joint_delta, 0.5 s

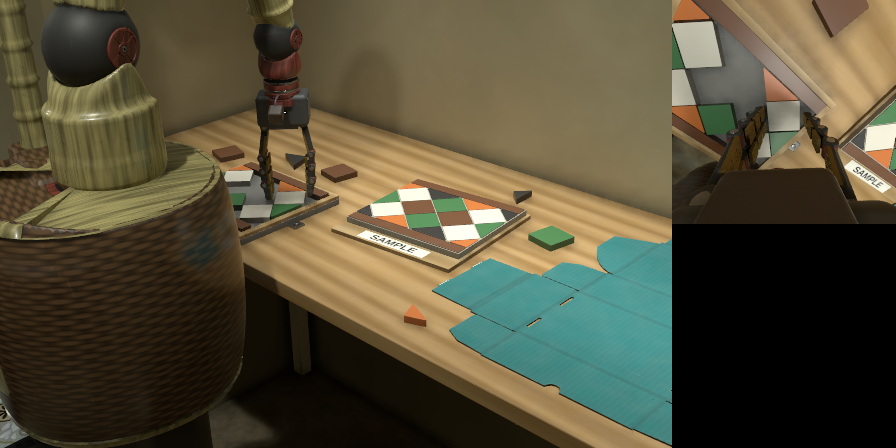R joints -27 12 47 105 -1 16 -29, 407 192 49, 0 0 -100, 84 -55 0, 61. Torso joints 285. Base. Camera -281 -1201 709, 44 79 -43, 86 -51 -5

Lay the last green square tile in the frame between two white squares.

R607483465493505559362504 B500500500
